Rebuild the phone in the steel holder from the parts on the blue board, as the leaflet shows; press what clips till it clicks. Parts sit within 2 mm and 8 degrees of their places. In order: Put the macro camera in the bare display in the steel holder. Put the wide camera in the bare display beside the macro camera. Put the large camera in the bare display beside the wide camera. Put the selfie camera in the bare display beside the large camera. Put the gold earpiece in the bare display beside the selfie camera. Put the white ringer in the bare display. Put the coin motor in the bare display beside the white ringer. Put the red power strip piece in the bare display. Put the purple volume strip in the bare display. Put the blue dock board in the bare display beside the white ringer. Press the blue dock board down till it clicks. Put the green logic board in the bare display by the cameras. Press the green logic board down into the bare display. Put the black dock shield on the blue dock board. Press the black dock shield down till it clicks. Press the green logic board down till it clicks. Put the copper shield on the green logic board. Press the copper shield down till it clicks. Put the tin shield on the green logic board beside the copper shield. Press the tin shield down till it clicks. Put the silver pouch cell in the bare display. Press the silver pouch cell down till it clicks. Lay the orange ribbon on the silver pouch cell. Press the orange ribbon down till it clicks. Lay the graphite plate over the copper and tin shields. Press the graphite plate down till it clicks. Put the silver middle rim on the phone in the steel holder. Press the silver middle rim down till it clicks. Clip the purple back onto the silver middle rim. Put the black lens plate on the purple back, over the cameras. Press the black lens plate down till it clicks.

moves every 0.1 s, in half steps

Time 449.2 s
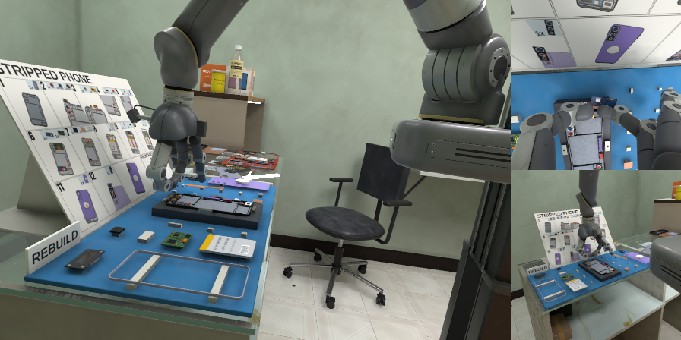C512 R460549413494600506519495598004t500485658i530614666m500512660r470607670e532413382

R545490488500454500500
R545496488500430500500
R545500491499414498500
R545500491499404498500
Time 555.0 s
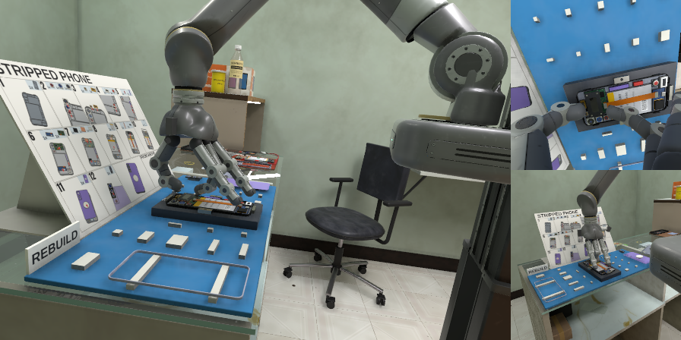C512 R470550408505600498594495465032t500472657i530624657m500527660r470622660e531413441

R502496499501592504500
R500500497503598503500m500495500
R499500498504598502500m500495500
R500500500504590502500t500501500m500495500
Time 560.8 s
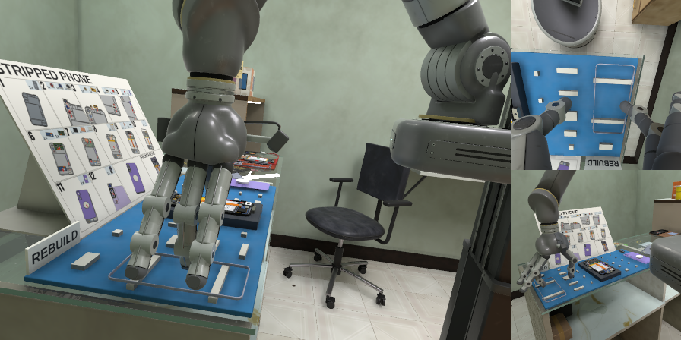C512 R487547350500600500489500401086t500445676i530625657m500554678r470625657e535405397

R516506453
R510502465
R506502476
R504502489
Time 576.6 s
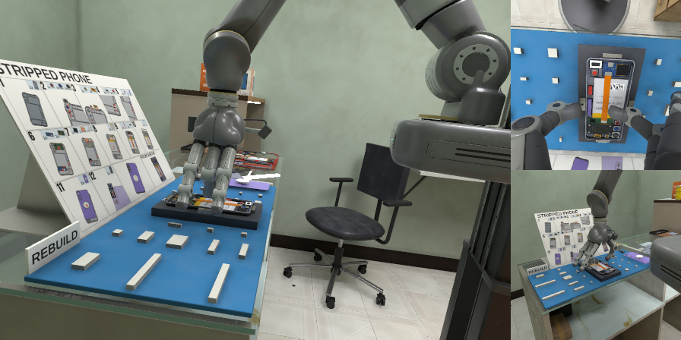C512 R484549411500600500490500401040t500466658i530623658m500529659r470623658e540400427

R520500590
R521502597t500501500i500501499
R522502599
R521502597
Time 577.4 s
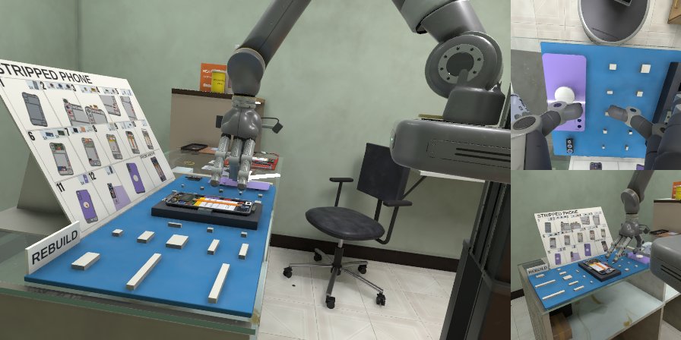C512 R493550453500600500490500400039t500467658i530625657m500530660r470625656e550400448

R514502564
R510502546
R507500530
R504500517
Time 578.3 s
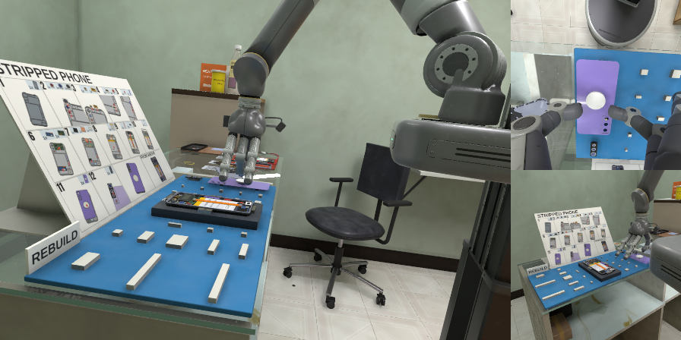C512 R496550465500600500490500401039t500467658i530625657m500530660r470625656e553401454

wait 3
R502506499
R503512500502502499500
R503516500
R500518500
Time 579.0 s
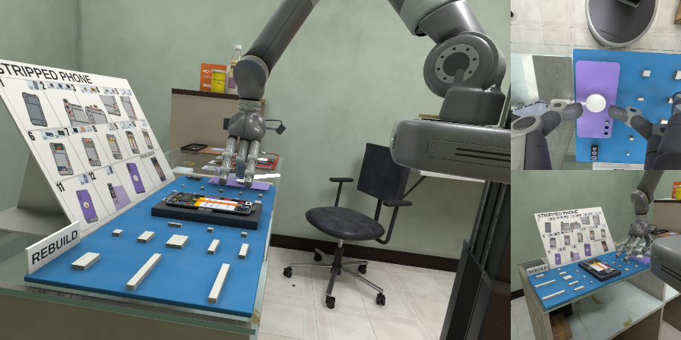C512 R496552465500600501489501401039t500467658i530625657m500530660r470625656e552402454

R500518500
R500514500
R500508500
R502504499
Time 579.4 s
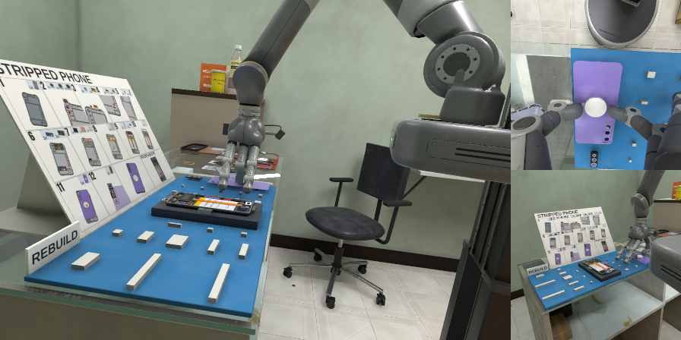C512 R496555465500600501489501401039t500467658i530625657m500530660r470625656e550404454

hold
R500502500
Rt500505500m500496500
R500500500t500506500m500495500
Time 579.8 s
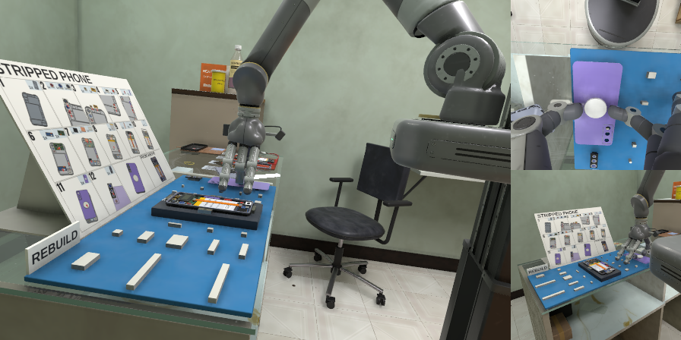C512 R496556465500600501489501401039t500467658i530625657m500530660r470625656e549404454

hold
Rt500504500m500495500
Rt500499499i500499501m500498499r500499501
Rt500500498i500494505m500496498r500497503
Ri500493506r500494505
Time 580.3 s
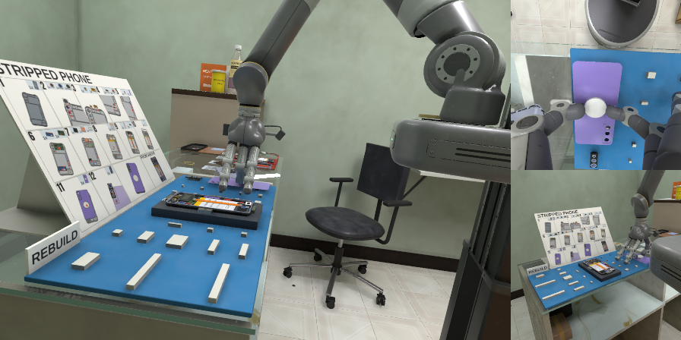C512 R496555465500600501489501401031t500471658i530624658m500526660r470624657e550404454

Rt500502499i500493506m500496499r500493506
Ri500492506r500492506
Ri500492506r500492506
Rt500503499i500492506r500492506
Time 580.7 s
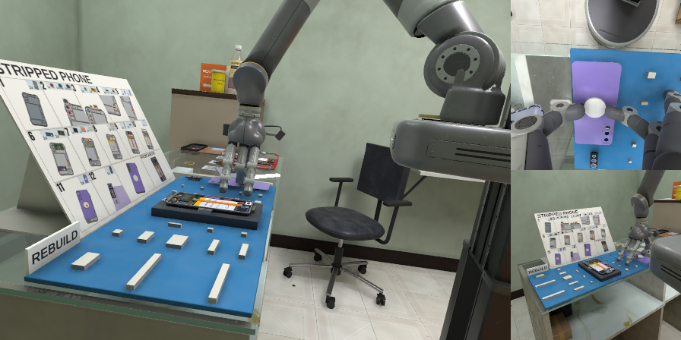C512 R496555465500600501489501401030t500471658i530614665m500524660r470615664e550404454

R500500500i500493505r500493505
R499494496m500496499r500493504
R497488487
R495480465i500499500r500496502
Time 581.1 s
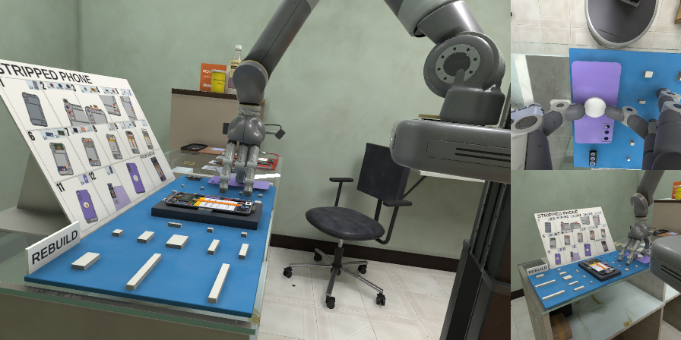C512 R496554463500600501489501401030t500471658i530608670m500524660r470607670e550403453

R490474444
R484472425i500499500
R481474409
R482480403
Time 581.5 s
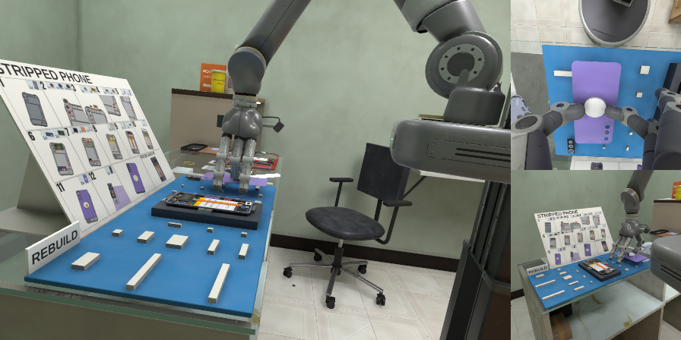C512 R493549447500600501489501401030t500471658i530606670m500524660r470605670e550399444

R480488404
R482496403
R482500403
R483502408
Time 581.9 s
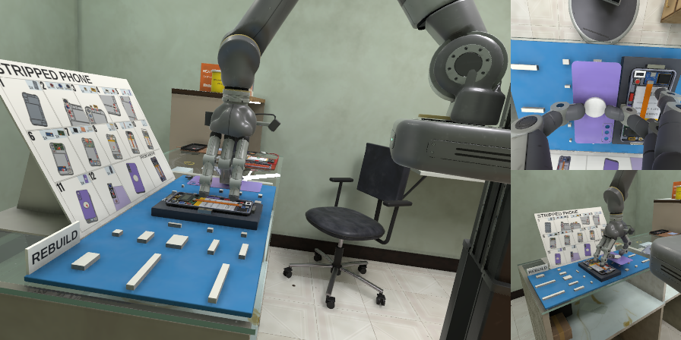C512 R489547429500600501489501401030t500471658i530606670m500524660r470605670e546398434

R482502413497500500500
R484504425
R489504436
R492502452
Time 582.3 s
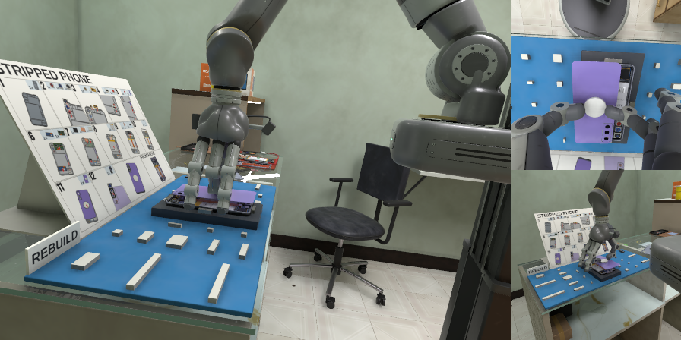C512 R486548409501600500489500401030t500471658i530606670m500524660r470605670e541399426

R494500468
R497500484
R498500494
R499500498
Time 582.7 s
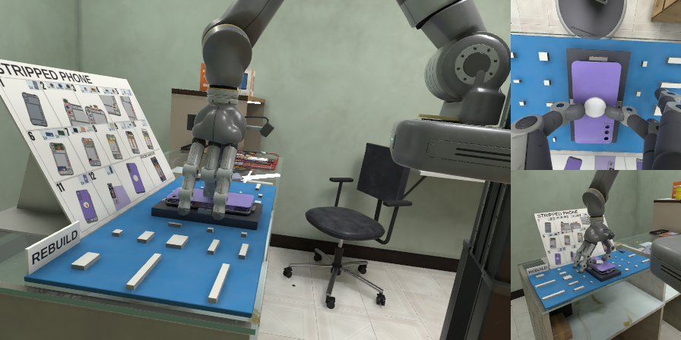C512 R485548404500600500489500401030t500471658i530606670m500524660r470605670e540400424

hold
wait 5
R500502500
R500506500501500502500
R500508500
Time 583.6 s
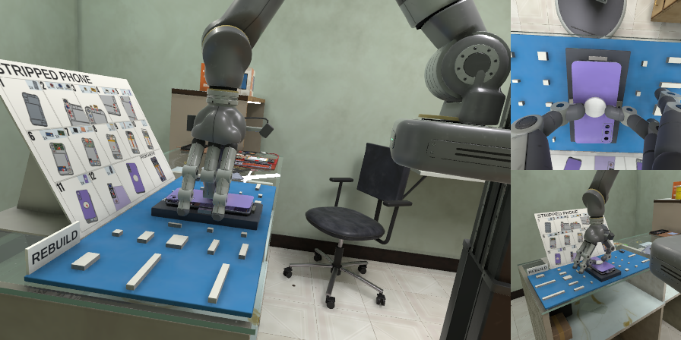C512 R484548404500600500489500401030t500471658i530606670m500524660r470605670e540400424

R500508500
R500506500
R500504500
hold
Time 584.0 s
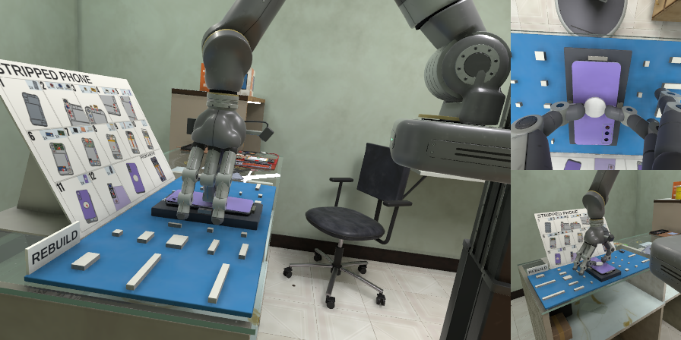C512 R484550404500600500489500401030t500471658i530606670m500524660r470605670e539401424

hold
R500512500
R500522500
R501530502
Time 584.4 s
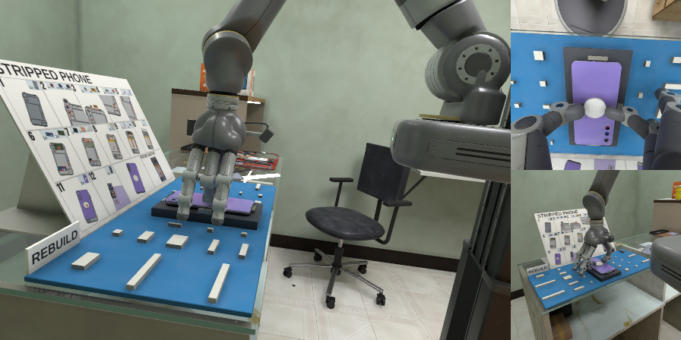C512 R484551404500600500489500401030t500471657i530606670m500524658r470605670e538401424

R501538502
R500542500
R500542500
R500540500
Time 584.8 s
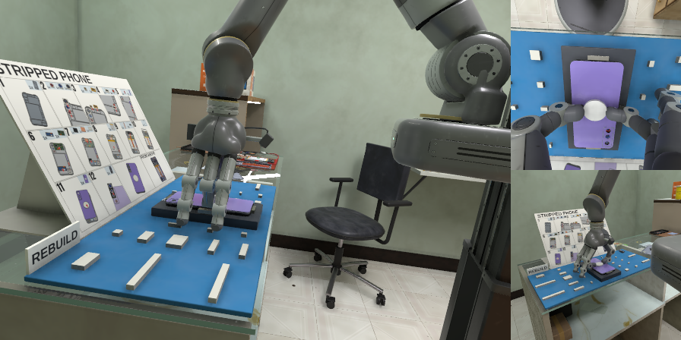C512 R484553404499600501489501401032t500470654i530606670m500525656r470605670e536402423

R500542500
hold
hold
R500524500e488512495
R501510502
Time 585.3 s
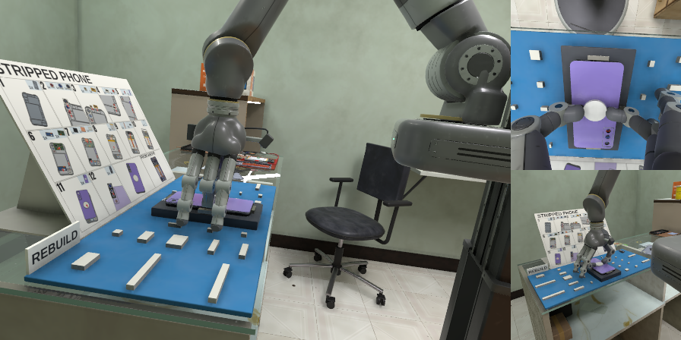C512 R484553404499600501489501401032t500470654i530606670m500525656r470605670e537402423

R503496500
R503488500i500499500m500496501
R500490500t500501499i500499500m500498498
Rt500499497i500501500m500500497
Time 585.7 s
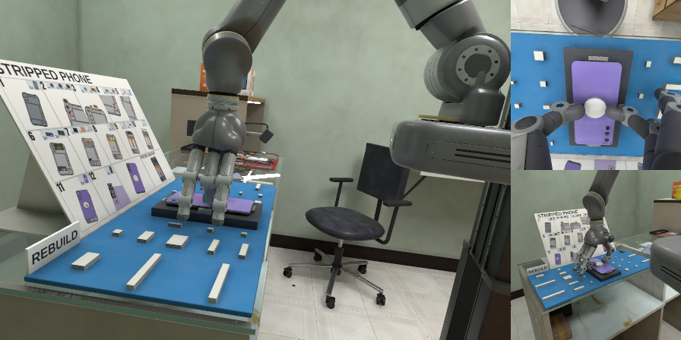C512 R485551404500600500489500401030t500471657i530605671m500525659r470605670e539401423

R500498500t500498498i500501500m500502498
Rt500498498
Rt500498500i500503498m500502500r500504498
Rt500498501i500510493m500503501r500511493
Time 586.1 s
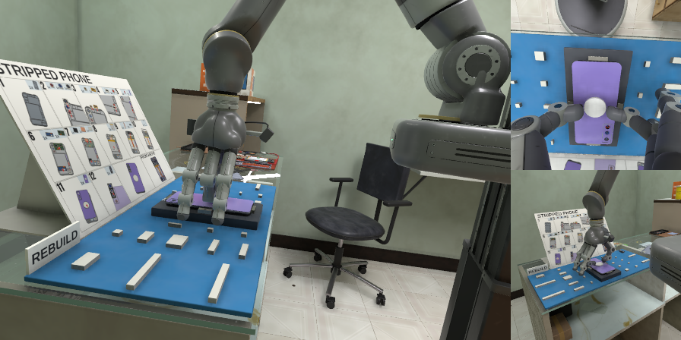C512 R485550404500600500489500401034t500469655i530608670m500527657r470607670e539401423

Rt500499502i500514490m500503502r500512492
Rt500499503i500513491m500503503r500512491
Ri500509493r500509493
Ri500505496r500507495
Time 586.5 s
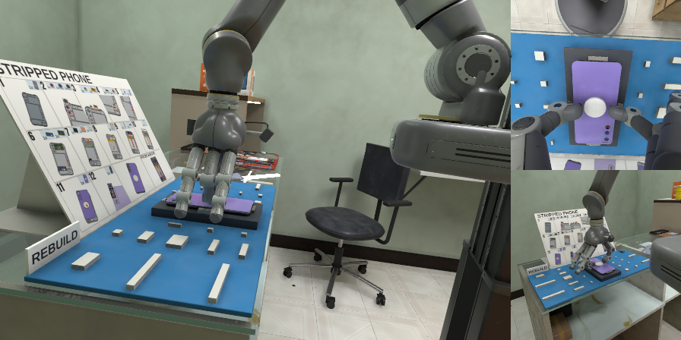C512 R485550404500600500489500401039t500468657i530622659m500530660r470619661e539401423

Ri500502498r500505496
R500496500i500504497m500501500
R500492503i500503497r500501499
R498488510i500502498
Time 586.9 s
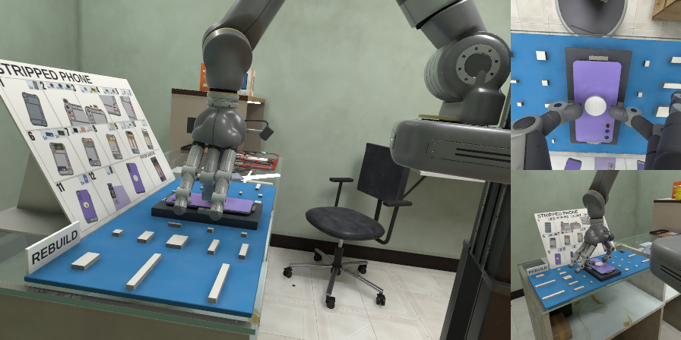C512 R484549405500600500489500401040t500467658i530624657m500531660r470624657e539400423

R492488522t500505500m500496500
R483492545t500512500m500488500
R475498567
R471504584t500501499i500499501m500498499r500498502
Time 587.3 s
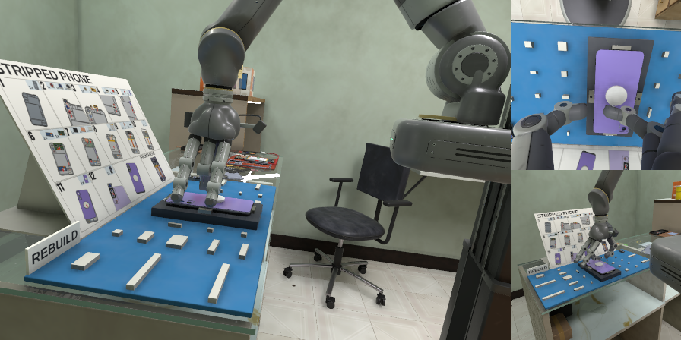C512 R480548416500600500489500401021t500477658i530625657m500521660r470625657e540400428

R467506595t500498500i500500499m500498500r500500501
R465506599t500499500i500500499m500498500
R467506598t500502500i500501499
R466504596t500505500m500497500
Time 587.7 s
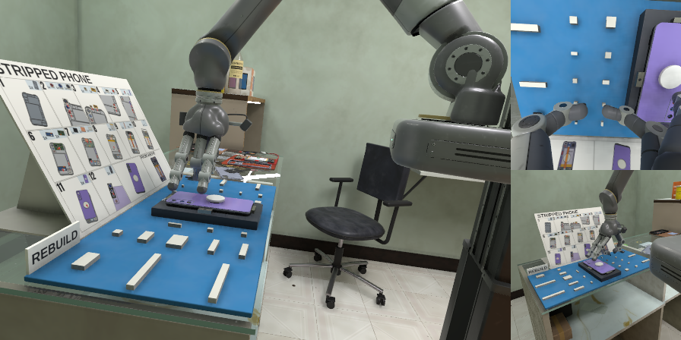C512 R474549435500600500489500401022t500475658i530624657m500520660r470623658e538405439

R466504596t500502499i500500501m500498499
R467506595t500502499i500495505m500496499r500497502
R468506589t500499500i500499501m500499500r500502498
R473504577t500501499i500497502m500497499r500500499
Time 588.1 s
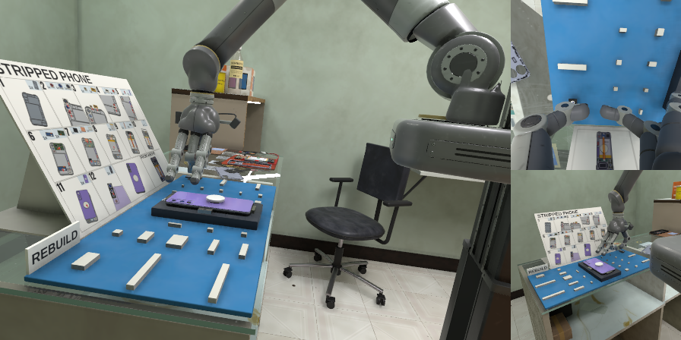C512 R466550456500600500489500401016t500478657i530623659m500517659r470619662e537412450

R479504562t500500501i500502498m500500501r500505495
R484502547t500502501i500504496m500501501
R488502533t500502501i500503497m500502501r500503497
R494502518i500505496
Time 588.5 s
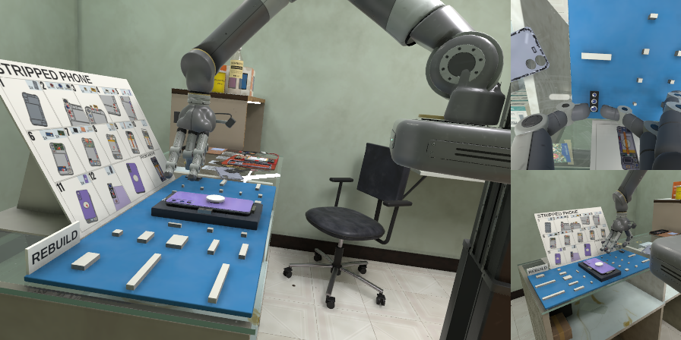C512 R462551467500600500489500401015t500479658i530620661m500517660r470618663e535416455

R498500507r500503497
R498498501i500505496r500503497
Ri500504496
Ri500502498r500505496
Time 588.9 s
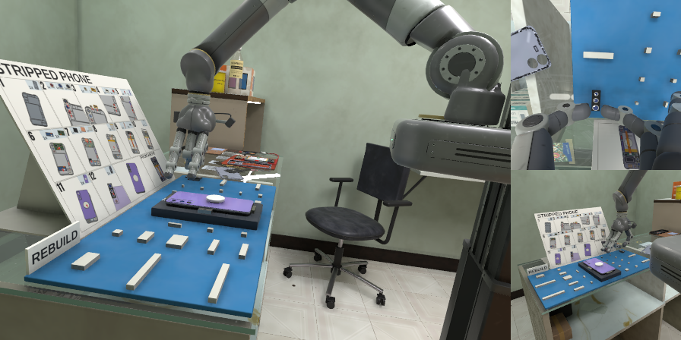C512 R462551468500600500489500401015t500480658i530624658m500518660r470615665e535416455

hold
hold
Rr500505496
Rr500505496
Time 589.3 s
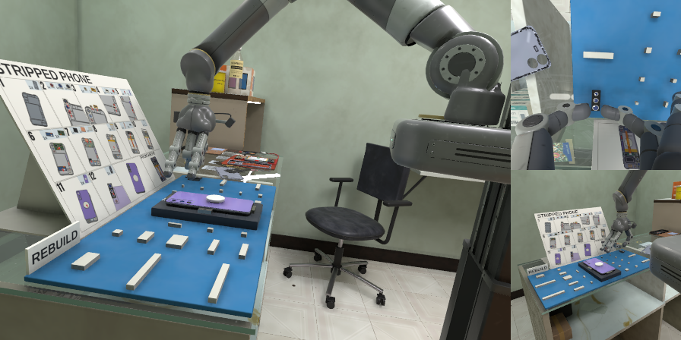C512 R462551468500600500489500401015t500480658i530625657m500518660r470621660e535416455

hold
hold
R500506500r500502498
R500512500
R500518500
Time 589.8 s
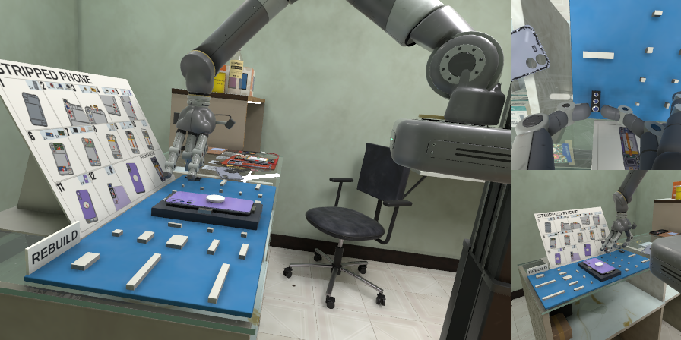C512 R462552468500600500489500401015t500480658i530625657m500518660r470623659e535417455

R499520498
R499518498
R500514500
R500510500
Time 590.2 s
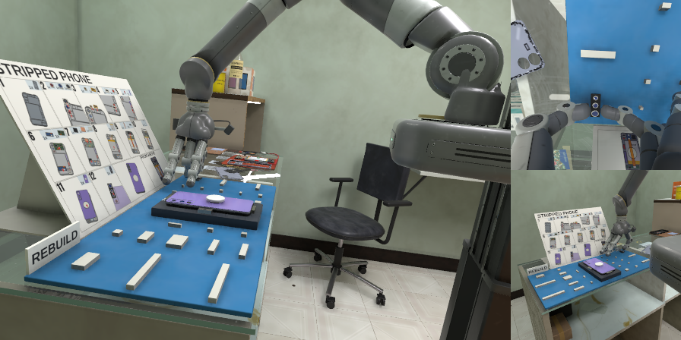C512 R462556468500600500489500401015t500480658i530625657m500518660r470623659e533419456

hold
R500502500
Rt500504500m500496500r500502498
Rt500505500m500495500
